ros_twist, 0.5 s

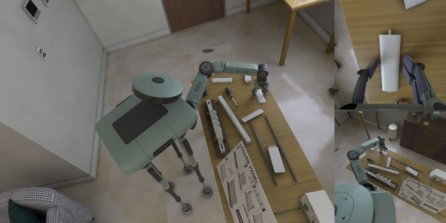R 801 -94 818, 0 0 -100, -83 56 0, 66. Base. Camera -79 -699 2170, 18 59 -79, 77 -58 -26

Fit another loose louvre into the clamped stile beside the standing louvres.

twist: {linear: {x: 0.000, y: 0.000, z: 0.001}, angular: {x: 0.00, y: 0.00, z: 0.00}}
gripper: {position: 0.030}
cmd_vel: {linear: {x: 0.000, y: 0.000}, angular: {z: 0.000}}
